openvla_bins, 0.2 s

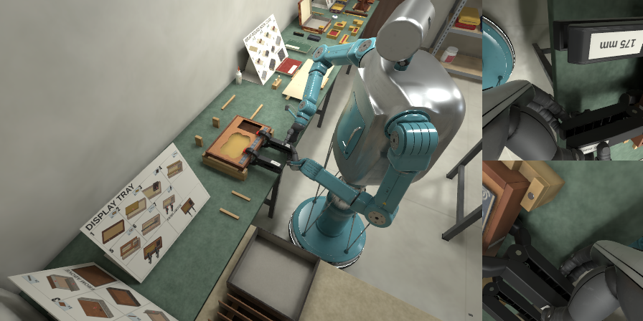R 207 -65 1291, -51 66 -55, -1 63 77, 39, tips 15 21 124, 25 76 125, 7 75 125. L 234 -42 1276, -18 -76 62, 1 -63 -77, 36, tips 15 -18 124, 21 -70 125, 4 -68 126. Base. Camera 1011, 1 -65 -76

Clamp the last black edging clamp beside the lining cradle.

128 128 128 128 128 128 76 126 103 139 129 142 132 129 137 131 127 128 128 128 128 128 68 127 131 129 128 126 129 128 126 129 128 128 128
